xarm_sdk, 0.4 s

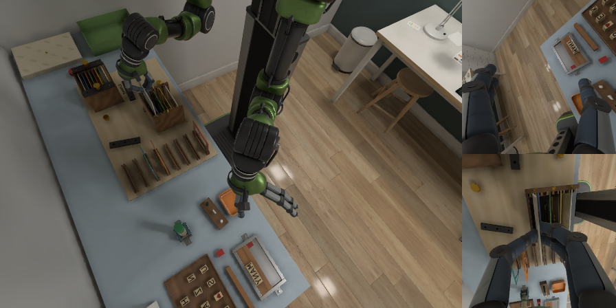R 421 -73 222, -11 -9 -99, -99 2 11, 0, tips 0 -8 145, 12 7 146, -12 7 146. L 336 535 319, -18 68 -71, 67 -45 -59, 126, tips 0 75 145, 12 -74 147, -12 -74 147. Base. Camera 521 545 917, -30 -30 -91, -83 55 9
right.set_servo_cartesian([421.0, -73.3, 221.9, 173.9, -5.0, -90.7])
right.set_gripper_position(0)
right.move_thumb(0.0, -8.0, 144.7)
right.move_index(11.5, 7.4, 146.4)
right.move_middle(-11.5, 7.2, 146.0)
left.set_servo_cartesian([335.8, 535.2, 319.1, -140.3, -21.9, 39.0])
left.set_gripper_position(850)
left.move_thumb(0.0, 75.2, 145.4)
left.move_index(11.5, -74.1, 146.5)
left.move_middle(-11.5, -74.1, 146.5)
base.move(0.0, 0.0, 0.0)

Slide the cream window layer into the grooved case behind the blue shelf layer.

right.set_servo_cartesian([421.0, -79.2, 198.7, 173.9, -1.5, -90.7])
right.set_gripper_position(3)
right.move_thumb(0.0, 1.9, 140.5)
right.move_index(11.5, 0.3, 143.2)
right.move_middle(-11.5, -0.5, 142.4)
left.set_servo_cartesian([335.9, 535.2, 319.1, -140.4, -21.9, 39.0])
base.move(0.0, -0.1, 0.0)
